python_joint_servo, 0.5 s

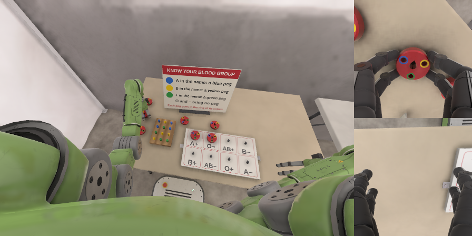R joints 60 -28 84 52 128 138 -22, 270 -527 110, 0 0 -100, 1 100 0, 126, tips 18 -74 147, 18 74 147, -18 74 147, -18 -74 147. L joints 13 3 37 61 135 126 -21, 521 299 17, 0 0 -100, 80 60 0, 43, tips 18 29 147, 18 -30 147, -18 -30 147, -18 30 147. Torso joints 731. Base. Camera 97 10 761, 49 8 -87, 16 -99 0
right.servo_j([1.049, -0.497, 1.462, 0.912, 2.231, 2.403, -0.384])
right.gripper.move(0.126)
right.move_thumb(0.018, -0.074, 0.147)
right.move_index(0.018, 0.074, 0.147)
right.move_middle(-0.018, 0.074, 0.147)
right.move_ring(-0.018, -0.074, 0.147)
left.servo_j([0.228, 0.058, 0.639, 1.072, 2.362, 2.206, -0.368])
left.gripper.move(0.043)
left.move_thumb(0.018, 0.029, 0.147)
left.move_index(0.018, -0.030, 0.147)
left.move_middle(-0.018, -0.030, 0.147)
left.move_ring(-0.018, 0.030, 0.147)
torso.move(0.731)
base.move(0.000, 0.000, 0.000)

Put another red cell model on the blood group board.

left.servo_j([0.216, 0.014, 0.744, 1.085, 2.280, 2.332, -0.482])
left.gripper.move(0.024)
left.move_thumb(0.019, -0.001, 0.135)
left.move_index(0.018, 0.012, 0.128)
left.move_middle(-0.018, 0.013, 0.127)
left.move_ring(-0.018, -0.011, 0.128)
